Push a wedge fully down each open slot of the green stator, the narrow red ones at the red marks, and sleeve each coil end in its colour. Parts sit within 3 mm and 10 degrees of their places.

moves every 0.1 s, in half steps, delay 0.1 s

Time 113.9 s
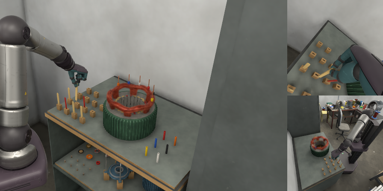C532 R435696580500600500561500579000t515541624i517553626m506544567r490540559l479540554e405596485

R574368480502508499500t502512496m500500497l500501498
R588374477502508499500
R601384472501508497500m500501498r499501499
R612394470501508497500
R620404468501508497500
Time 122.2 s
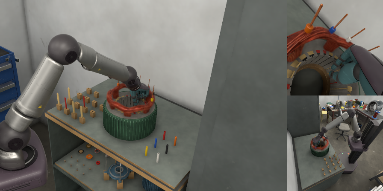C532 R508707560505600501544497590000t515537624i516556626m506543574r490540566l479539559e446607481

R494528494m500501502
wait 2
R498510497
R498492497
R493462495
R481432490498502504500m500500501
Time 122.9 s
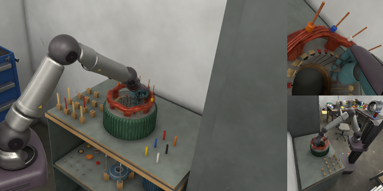C532 R508707560504600499544499590000t515537624i516556626m506544575r490540566l479539559e444607481

R445404485499504503500m500500499
R407398482499508503500
R373408481499510503500
R356426479501512502500t500496500i500505500
R345450476501510502500
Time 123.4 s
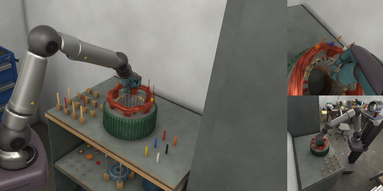C532 R491687557502600499548500588000t515537624i516556626m506544575r490540566l479539559e422596473

R340470475501510502500
R338496476499510503500
R343522475499512503500t500499500
R362560478499512503500
R388592482502510503500
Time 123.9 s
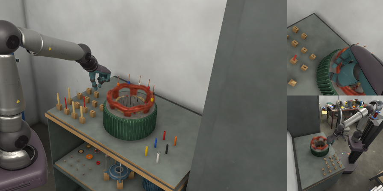C532 R456685552501600499556500583004t515533624i516560626m506544575r490540566l479539559e403592460

R427600489502508503500
R460588495502506503500
R485554497
R495526499
R499506498500502500500
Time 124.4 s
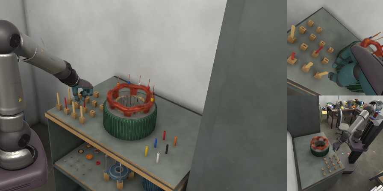C532 R444702551500600500559500580004t515533624i516560626m506544575r490540566l479539559e405592464

R501500497
hold
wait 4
R502498499
hold
hold
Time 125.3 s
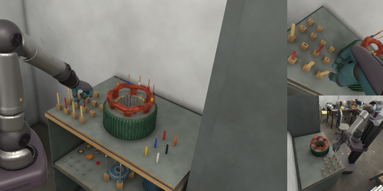C532 R444703551500600500560500580004t515533624i516560626m506544575r490540566l479539559e406592465

hold
R500514496
R500528496
R500538496
R500536496t500505500i500494500
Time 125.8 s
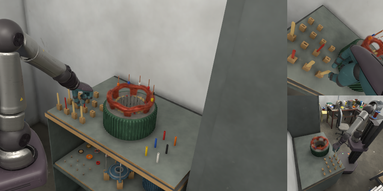C532 R444707551500600500560500580004t515533624i516560626m506544575r490540566l479539559e407593468

R500526496
R500518496t500505500i501493500
R501508497t500505500i501494499
Rt500505500
Rt500501499i500497499
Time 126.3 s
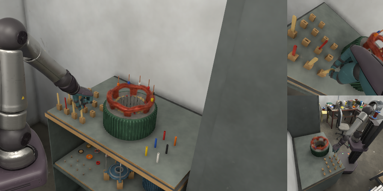C532 R444711550500600500560500580000t515538625i517554626m506544575r490540566l479539559e407593472

R499500498t500505498i501493498m500500499
Rt501509496i502489496m500500497r500500497l500500498
Rt501512496i502487495
Rm500500497r500500497l501500497
R501494497m500500497r500500497
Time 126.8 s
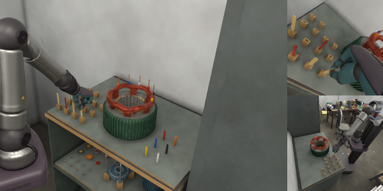C532 R444711550500600500560500580000t515539624i516552626m506544572r490540563l479539557e407593472

R501472497m500500497r500500497l501501498
R501444497m500500497r500500497l500500498
R505406497502498499500
R508380498i502489496m500500497r500501497l500500498
R520360502502498499500
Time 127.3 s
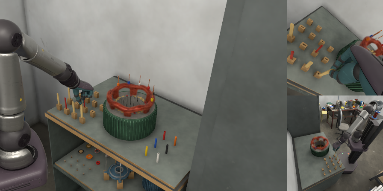C532 R445700550500600500560500580000t515539624i517552625m506544568r490540560l479540554e406592465

R535352508502498499500m500500497r500501498l500501498
R563356512502496499500
R588368516502496499500t502511496m500500497r499501498l500501498
R613392520503498498500
R632418525503498498500
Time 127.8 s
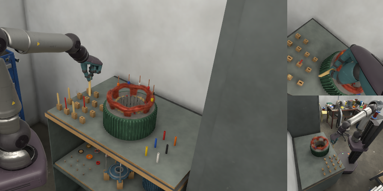C532 R457670553501600502558498581000t515539624i517552626m506544564r490541557l478541552e399592455

R648450528m500501499r500502499l500501500
R656478530503498498500
R656512530
R650538529503498498500
R630566525503498498500
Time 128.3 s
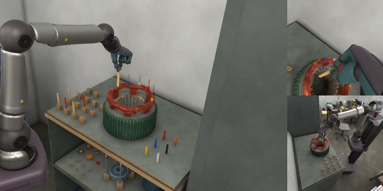C532 R489663560502600504557496582000t515540624i517552626m506545562r490543556l478542551e413594469

R606582520
R566578510502500496500
R533560504502500496500e532516523
R509532499
R499514498
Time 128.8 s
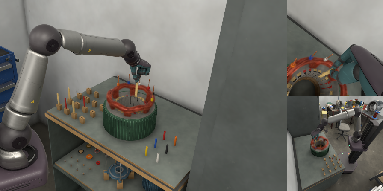C532 R508678564503600505557494582000t515540624i517552626m506545562r490543556l478542551e430600480

hold
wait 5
R498498497
hold
hold
R505498504504496502500
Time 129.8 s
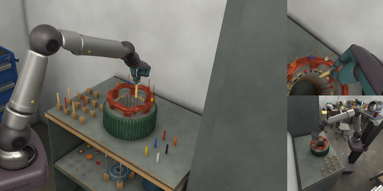C532 R508679564503600505557494582000t515540624i517552626m506545562r490543556l478542551e430600481

R511500512506494503500
R515504514506494503500
R512504514
R507506505
R502504503
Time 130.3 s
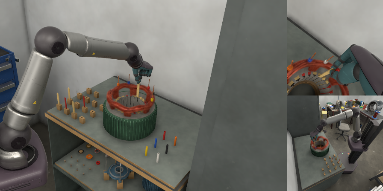C532 R510680567501600508554492584000t515540624i517552626m506545562r490543556l478542551e434602481

R499502498t503511496
hold
hold
hold
R501500497
R502502496
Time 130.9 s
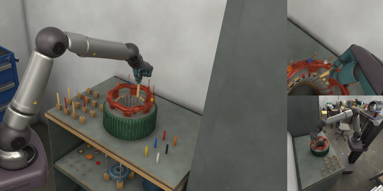C532 R510680567502600509554492584000t515540624i517552626m506545562r490543556l478542551e435602482

R502506496
R501508497
R499512498
R498512497
hold
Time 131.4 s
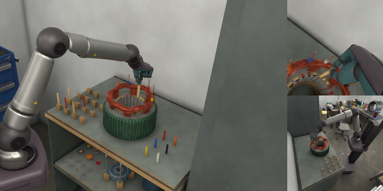C532 R510682567502600509554492584000t515540624i517552626m506545562r490543556l478542551e436602482

R500508496
hold
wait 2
R498508497
R498510497t502508498i501491497
R499504498t500503499i500497499
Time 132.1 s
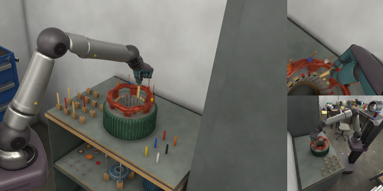C532 R510683567502600509554492584000t516540624i517553626m506545562r490543556l478542551e436603482

R498494497t500499500i500501500
R498490497t500497500i500503500
R500486496t500495500i500505500
R501470497t500494500i499507499m500499505r500498504l501498503
R500456496500498500500t500497500i499505499m500499504l500499503
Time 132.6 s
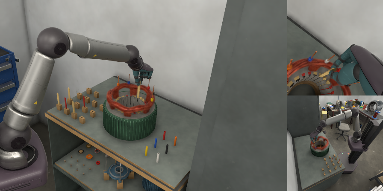C532 R510682567501600508554492584000t515536624i516556626m506545563r490543556l478542551e436602482

R494450490500488500500m500499507r500498507l501498505
R491458484500480500500i500501500m500501504r500500504l500499503
R493472483502482499500m500501504r500500502l500500502
Rm500500502r500500502l500500502
R497496495500496500500m500500502
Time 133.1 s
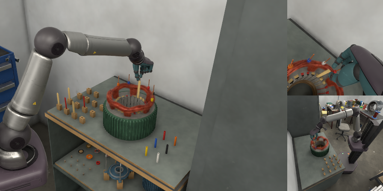C532 R510674565501600509547492588004t515534624i516561625m506545570r490541562l478540556e435601479

Rm500500502r500500502
Rm500500502r500500502l500500501
R498500497500498500500t500504500i500497500m500499502r500499502l501499502
R491506489497490499500m500499502
R486516480492478498500i500497500
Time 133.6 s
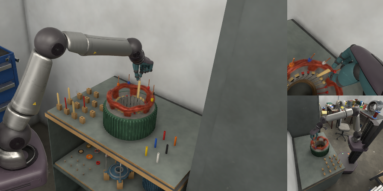C532 R509674565501600509545492589001t516535624i516559625m506544574r490540566l479539559e435601478

R484534477486466496500t499500500i500499500m500499500
R485546481485458495500m500500499r500500499l500501499
R490550487488466495500t499500500r500501500
R494544494494478497500t500501500r500500499
R497538495m500500499
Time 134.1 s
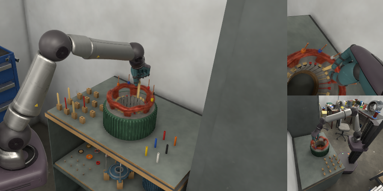C532 R507681562503600501523499597000t515537624i516557625m506544574r490540565l479539559e440603477

R496532498r500500499
R496530498
R496532498498500501500m500500501r500500501l500500501
R495542496m500500501r500500501l500499500
R495552496m500500501r499500500
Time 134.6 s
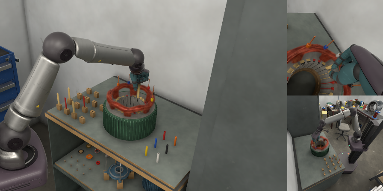C532 R506687562504600500519499598000t515538624i516557625m506543572r490540565l479540559e442604478

R495562496r500500499l500500499
R497568495
R497576495m499500500
R497580495
R497580495
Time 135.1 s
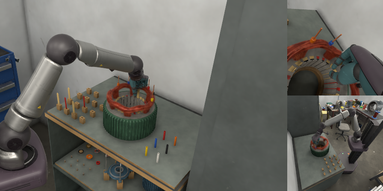C532 R506697562505600501519498598000t515538624i516557625m506544572r490540565l478539558e446607478

R496578493m500500501
R496568493
R496558493
R496542493
hold
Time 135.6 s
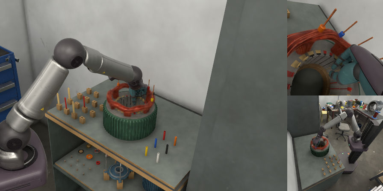C532 R506707562505600501519498598000t515538624i516554624m506544572r490540565l478539558e450610479

hold
R497512495
R498494497
R497468495
R493436492497502502500
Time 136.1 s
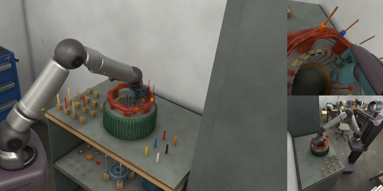C532 R506707561504600500519499598000t515538624i516556625m506544573r490540565l478539558e450610479

R485394495498508501500i500501500
R473368502500512500500
R451360515501516502500
R426370524501516502500
R394396533501518502500
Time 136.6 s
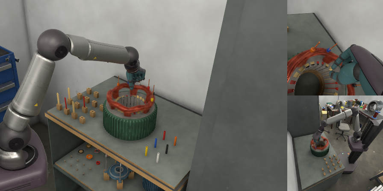C532 R500683563503600499526500596000t515538624i516557625m506544573r490540565l478539558e438602477

R373426541501518502500
R359460547501518502500
R354486547499516503500
R352512548499516503500t500499500i499501500
R352528548501518502500t500497500i499503500m500500501r500500501l501500501
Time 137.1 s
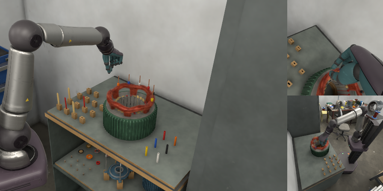C532 R469671574501600499540500592000t515537624i516557625m506544573r490540565l478539558e416595475

R354544547501518502500t500495500i499504501m500500502
R358554545501518502500
R365566543501518502500
R370578543501518502500
R380592539501518502500
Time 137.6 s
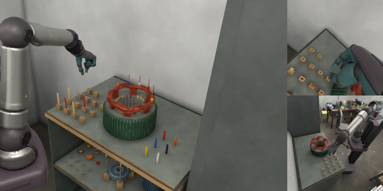C532 R438684584500600499552501586005t515533624i515561626m506544575r490540566l479539559e408595481

R393600534501516502500
R423592523503514501500
R453576511502510499500
R479546503e473514534
R493520500500504500500e484508516
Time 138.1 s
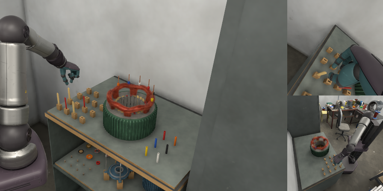C532 R422702589500600500559500581005t515533624i515561626m506544575r490540566l479539559e402599492

R499504498
hold
hold
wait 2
R499512498501498502500
R500526496
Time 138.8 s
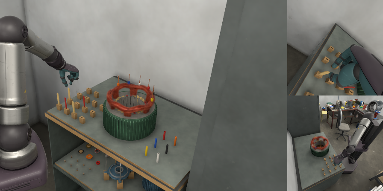C532 R422703589500600499560500580005t515533624i515561626m506544575r490540566l479539559e400600494

R500536496
R500534496t500505500i501494500
R501524497
R501516497i501494500
R499508498t500504500i501494499
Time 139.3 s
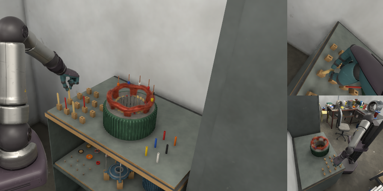C532 R422710589499600500560501580000t515537624i516556626m506544575r490540566l479539559e399601497

R499504498t500504500
Rt500502500i500498500
Rt500503499i500496499m500500499
Rt501507497i501491497m500500497r500500498l500500498
Rt501510496i502488495r500500497
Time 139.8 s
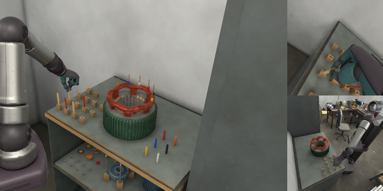C532 R422711589499600500560501580000t515538624i516553626m506544574r490540566l479539559e398602498

Rt501511496m500500497l501500497
R499494498t501512496i502489496m500500497r500500497
R498472497m500500497r500500497l501500498
R502444496m500500497l500500498
R522412490502498499500m500500497r500500497l500500498
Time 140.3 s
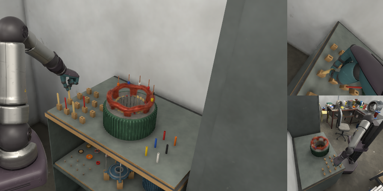C532 R422709589499600500560501580000t515539624i517552626m506544569r490540561l479539555e398602498

R544394484502494499500
R572382477502490499500m500500497r500501497l500501498
R591378470502490499500
R604378468502490499500t503510497m500500497l500501498
R609384465502488499500m500501498r499501499
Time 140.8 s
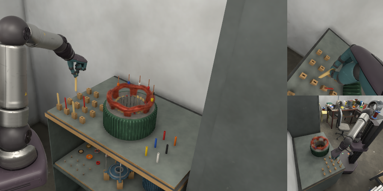C532 R435685586500600501556499583000t514539624i517552626m506544565r491541558l479540552e406596483

R613388465502488499500
R620392463503488498500
R623398461503488498500m500500499r500501499l500501499
R629406460503488498500
R633418458502488499500
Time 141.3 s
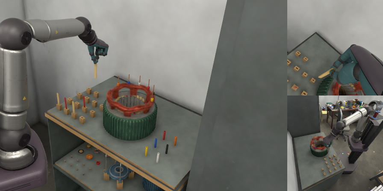C532 R461661578501600503548497588000t515539624i517552626m506545563r490542557l478541551e410594473

R639432457502488499500
R645460456502488499500
R647492455503490498500
R628546458503490498500
R603590466503490498500
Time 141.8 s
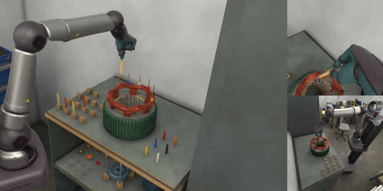C532 R492652569501600505541495591000t515539624i517552626m506545562r490542556l478542551e421596476

R567612475502490499500
R538608485502492499500
R516584491502494499500
R504560495
R500542496501498497500
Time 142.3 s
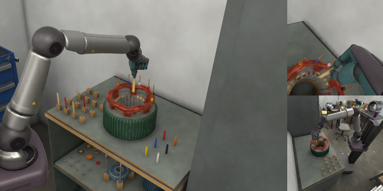C532 R504674566501600506534494594000t515539624i517552626m506545562r490542556l478542551e434601478

R498534497501498497500
R499522498
hold
R501502497
hold
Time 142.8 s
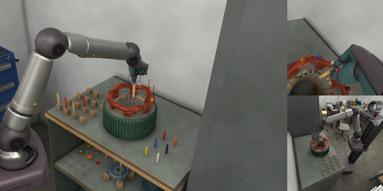C532 R505679566502600507533493594000t515539624i517552626m506545562r490542556l478542551e435601479

hold
R503498505504496502500
R507498512507494505500
R509502516507494505500
R508504514
R504506507
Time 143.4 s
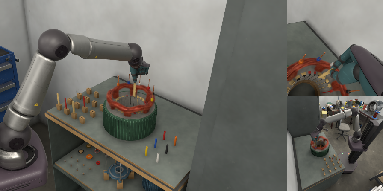C532 R506680568499600510531491595000t515539624i517552626m506545562r490542556l478542551e439603479

R501504502
hold
hold
hold
R499500498
R499502498
